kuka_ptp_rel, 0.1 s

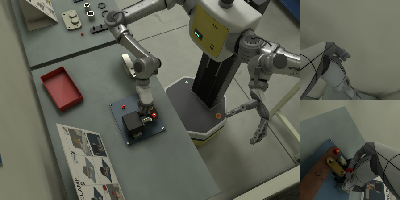R joints 68 34 -73 117 43 -62 17, 586 76 100, 35 -8 -93, 21 98 0, 2, tips 18 37 122, 20 65 123, 7 47 72, -11 44 64. L joints 91 122 -56 136 -112 91 -23, 447 479 442, 89 2 -45, 10 -98 15, 104, tips 9 10 133, 25 -112 135, 6 -113 135, -11 -113 131. Torso joints 717. Base. Camera 934 567 1282, -31 -38 -87, -80 60 3

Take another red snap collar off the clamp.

R: PTP_REL {A1 0.12, A2 0.11, A3 0.11, A4 0.00, A5 0.24, A6 0.01, A7 -0.10}
R: GRIP(0.0)
R: SET_ring({ring_x 0.0, ring_y 0.3, ring_z -1.9})
